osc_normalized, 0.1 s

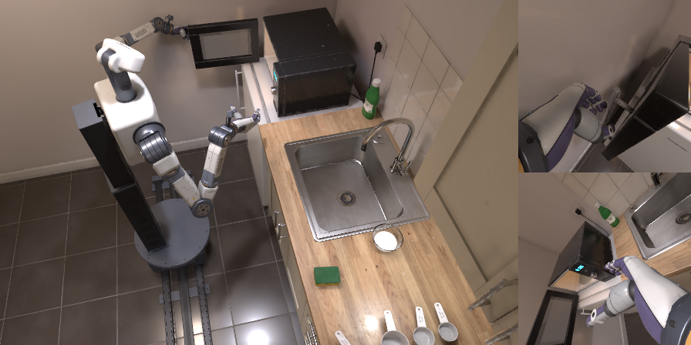R 487 -119 243, 39 91 -16, 85 -42 -31, 96, tips 15 -12 123, 21 106 124, 4 106 125, -13 107 122, -28 104 102. L 531 625 104, 44 -58 -68, -79 -61 1, 35, tips 14 -22 124, 18 -73 124, 4 -71 124, -13 -72 121, -27 -72 109. Base. Camera 12 -1254 1497, 24 53 -82, 89 -46 -3

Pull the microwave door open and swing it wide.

[0.000, 0.000, 0.000, 0.000, 0.000, 0.000, -1.00, 0.000, 0.000, 0.000, 0.000, 0.000, 0.000, 0.000, 0.000, 0.000, 0.000, 0.000, 0.000, 0.000, 0.000, 0.000, -0.086, 0.014, 0.048, 0.014, 0.011, 0.039, 0.24, 0.000, 0.000, 0.000, 0.000, 0.000, 0.000, 0.000, 0.000, 0.000, 0.000, 0.000, 0.000, 0.000, 0.000, 0.000, 0.000, 0.000, 0.000]
